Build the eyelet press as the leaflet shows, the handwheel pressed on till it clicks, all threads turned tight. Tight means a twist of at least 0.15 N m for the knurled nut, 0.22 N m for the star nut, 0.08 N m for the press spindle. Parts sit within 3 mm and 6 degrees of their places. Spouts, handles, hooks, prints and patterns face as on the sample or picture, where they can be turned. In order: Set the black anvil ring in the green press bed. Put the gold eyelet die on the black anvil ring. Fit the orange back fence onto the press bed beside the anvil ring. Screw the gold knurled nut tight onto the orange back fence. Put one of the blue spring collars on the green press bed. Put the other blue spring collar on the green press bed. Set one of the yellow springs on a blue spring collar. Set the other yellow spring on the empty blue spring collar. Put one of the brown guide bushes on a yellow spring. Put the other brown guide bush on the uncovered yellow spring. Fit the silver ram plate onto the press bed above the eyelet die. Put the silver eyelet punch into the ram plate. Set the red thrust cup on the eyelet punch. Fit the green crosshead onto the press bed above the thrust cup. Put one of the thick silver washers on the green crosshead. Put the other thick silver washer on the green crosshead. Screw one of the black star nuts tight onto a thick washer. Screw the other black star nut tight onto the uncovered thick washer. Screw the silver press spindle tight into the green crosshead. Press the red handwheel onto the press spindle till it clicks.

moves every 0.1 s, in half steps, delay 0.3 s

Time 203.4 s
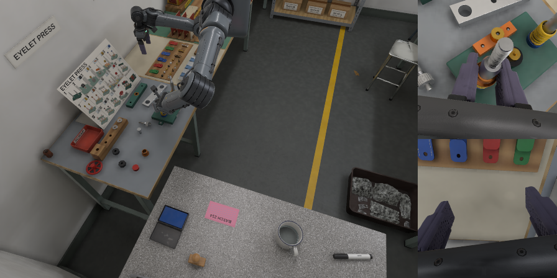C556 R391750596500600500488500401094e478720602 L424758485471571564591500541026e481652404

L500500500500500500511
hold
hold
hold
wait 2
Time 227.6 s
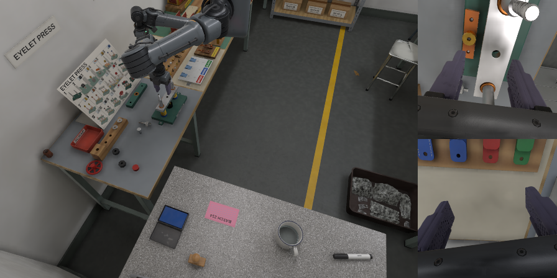C556 R391750596500600500488500401094e478720602 L424748500500600500594500465056e430645435

L445528420500486500500e529502464
L460530407500484500500e536502458
L470530402499484502500
L474526404499484502500
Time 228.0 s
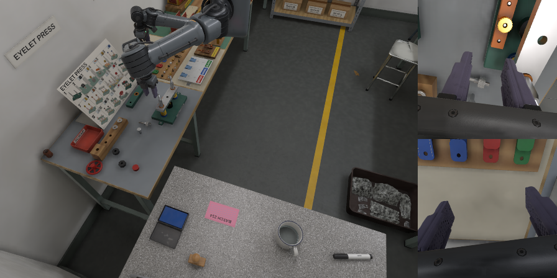C556 R391750596500600500488500401094e478719602 L408752491500600500595500470040e433646431

L473526405500486500500
L473524416500486500500
L473520431500488500500
L476516452500492500500
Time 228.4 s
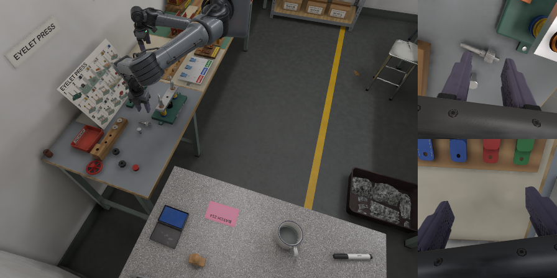C556 R391750596500600500488500401094e478720602 L402758470500600500598500482040e442647423

L481510471499494502500
L490504487
hold
hold
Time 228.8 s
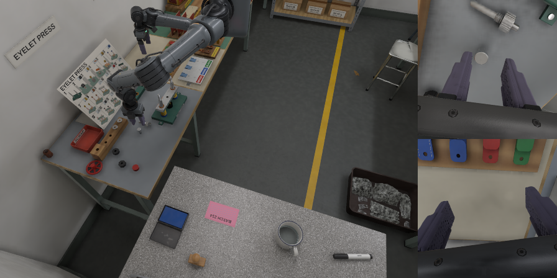C556 R391750596500600500488500401094e478720602 L396763456501600500599500490040e444649422

hold
L499510502
L499524502
L499536502
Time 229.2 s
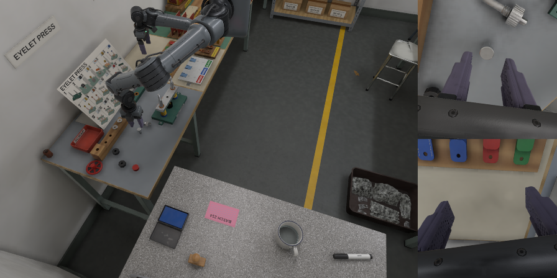C556 R391750596500600500488500401094e478720602 L395763455500600500600500491040e444649421

L500538500
L500532500
L500522500
L500512500
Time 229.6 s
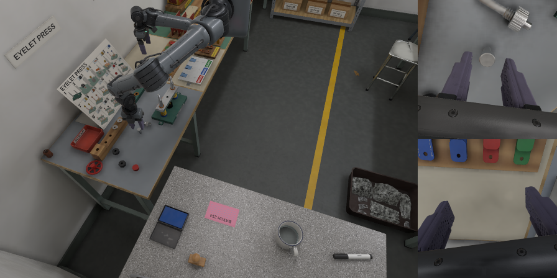C556 R391750596500600500488500401094e478720602 L395770456500600500600500491040e442652424

hold
hold
L500498500500500500473
hold
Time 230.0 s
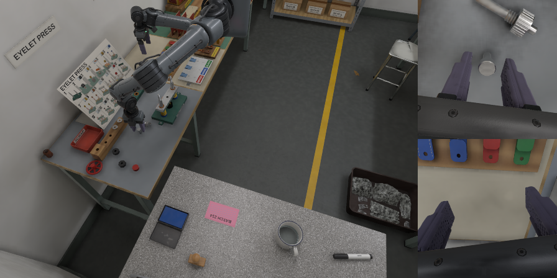C556 R391750596500600500488500401094e478720602 L395773456500600500600500491040e441654425

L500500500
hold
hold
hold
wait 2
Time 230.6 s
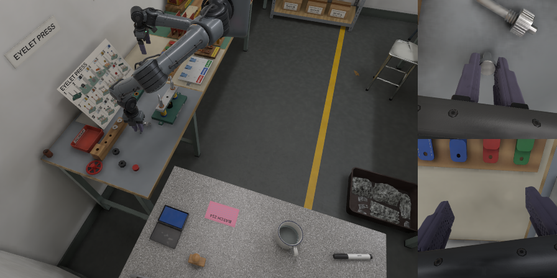C556 R391750596500600500488500401094e478720602 L395773456500600500600500491020e441654425

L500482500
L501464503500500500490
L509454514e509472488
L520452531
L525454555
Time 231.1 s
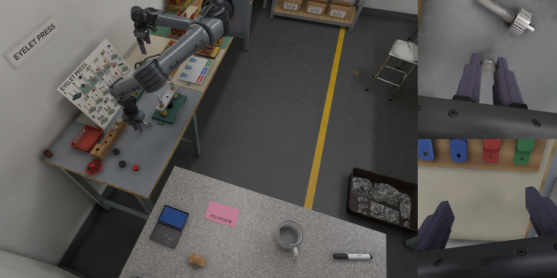C556 R391750596500600500488500401094e478720602 L395769456500600500600500491020e442652423

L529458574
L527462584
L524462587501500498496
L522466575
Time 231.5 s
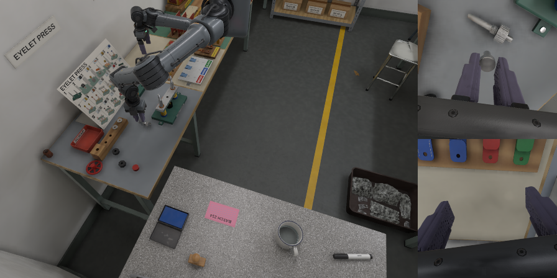C556 R391750596500600500488500401094e478720602 L400759467500600500600500491017e442647423

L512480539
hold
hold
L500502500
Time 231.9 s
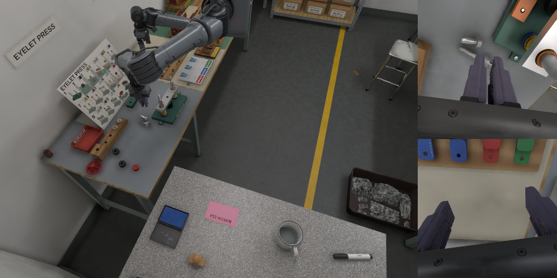C556 R391750596500600500488500401094e478720602 L405752482500600500600500491013e437646427

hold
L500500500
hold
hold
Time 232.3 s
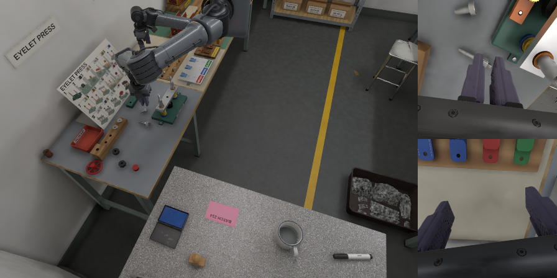C556 R391750596500600500488500401094e478720602 L405752482500600500600500491013e437646427

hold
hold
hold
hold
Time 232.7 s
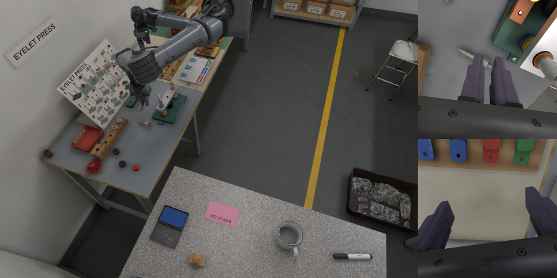C556 R391750596500600500488500401094e478720602 L405752482500600500600500491013e437646427

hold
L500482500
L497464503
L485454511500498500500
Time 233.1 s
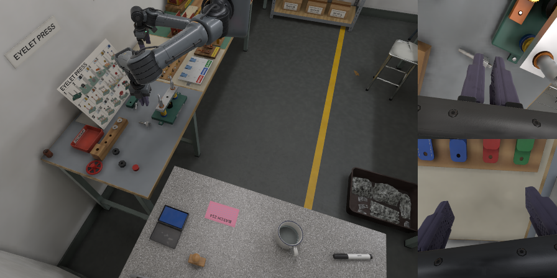C556 R391750596500600500488500401094e478720602 L405752482500600500600500491013e437646427

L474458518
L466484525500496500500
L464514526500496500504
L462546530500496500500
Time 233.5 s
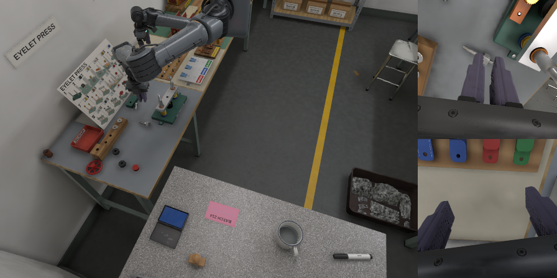C556 R391750596500600500488500401094e478720602 L402743484500600500600500492013e436642428

L457566532499496502500
L456576534499496502500
L454578534500496500500
L459570529500496500500
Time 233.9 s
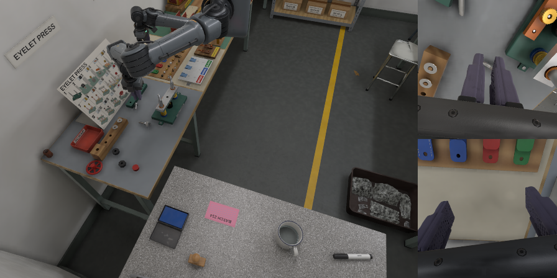C556 R391750596500600500488500401094e478720602 L393752490500600500600500495014e429647437

L466556525499496502500
L476540518
L485526511502498501500
L491512505
